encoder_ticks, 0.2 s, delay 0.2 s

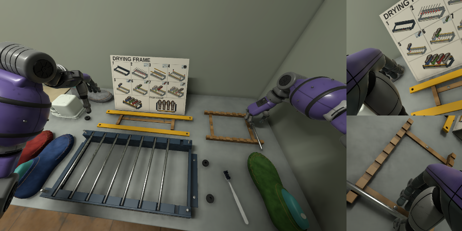R joints 75 58 -56 56 90 -79 -86, 481 -473 61, -9 -34 -94, 22 91 -35, 21, tips 15 29 124, 24 65 126, 6 65 126, -10 40 66. L joints 62 37 -18 108 36 -96 25, 552 250 230, 0 0 -100, -100 0 0, 96, tips 15 12 123, 21 -106 124, 4 -106 125, -12 -107 122. Torso joints 466. Base. Head -7 49. Camera 147 -10 552, 66 -9 -75, -13 -99 0
2896,2706,1414,2680,3072,1144,1070,21,15,29,124,24,65,126,6,65,126,-10,40,66,2748,2467,1840,3275,2457,953,2335,96,15,12,123,21,-106,124,4,-106,125,-12,-107,122,466,0,0,2048,1963,2601

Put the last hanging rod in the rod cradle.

2884,2689,1413,2656,3065,1162,1056,21,15,29,124,24,65,125,6,65,126,-10,40,66,2749,2467,1839,3274,2457,954,2335,96,15,12,123,21,-106,124,4,-106,125,-12,-107,122,466,0,0,2048,1963,2601
